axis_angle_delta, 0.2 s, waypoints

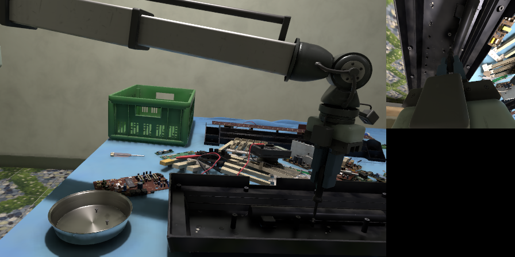R 1067 -334 114, -1 0 -100, -45 89 0, 18. Camera 746 -846 342, 9 96 -26, 99 -7 8

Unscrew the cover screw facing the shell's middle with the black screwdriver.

position: 0.0 -0.2 -0.2; rotation: 0.00 0.00 -1.00 25.9; gripper: 1.0
